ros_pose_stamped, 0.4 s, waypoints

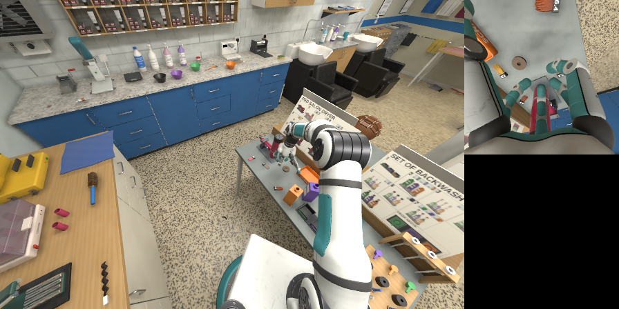R 663 210 147, 0 0 -100, 44 90 0, 93, tips 0 -119 127, 26 -8 146, 13 18 147, -14 18 146, -27 -9 147. Base. Head 25 50. Camera -9 260 901, 59 25 -77, 42 -91 3
pose: {position: {x: 0.6632, y: 0.2100, z: 0.1467}, orientation: {x: -0.227, y: -0.974, z: 0.002, w: 0.001}}
gripper: {position: 0.0933}
thumb: {thumb_x: 0.0000, thumb_y: -0.1186, thumb_z: 0.1271}
index: {index_x: 0.0255, index_y: -0.0082, index_z: 0.1462}
middle: {middle_x: 0.0133, middle_y: 0.0184, middle_z: 0.1466}
ring: {ring_x: -0.0136, ring_y: 0.0181, ring_z: 0.1463}
little: {little_x: -0.0271, little_y: -0.0091, little_z: 0.1468}
base: {forward: 0.0000, left: 0.0000, turn_left: 0.000}
head: {pan: 0.438, tilt: 0.873}

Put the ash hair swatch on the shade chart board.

pose: {position: {x: 0.6996, y: 0.3097, z: 0.0731}, orientation: {x: -0.227, y: -0.974, z: -0.001, w: 0.000}}
gripper: {position: 0.0930}
thumb: {thumb_x: 0.0000, thumb_y: -0.1186, thumb_z: 0.1274}
index: {index_x: 0.0254, index_y: -0.0082, index_z: 0.1462}
middle: {middle_x: 0.0136, middle_y: 0.0185, middle_z: 0.1470}
ring: {ring_x: -0.0135, ring_y: 0.0178, ring_z: 0.1462}
little: {little_x: -0.0270, little_y: -0.0094, little_z: 0.1464}
base: {forward: 0.0000, left: -0.0001, turn_left: 0.000}
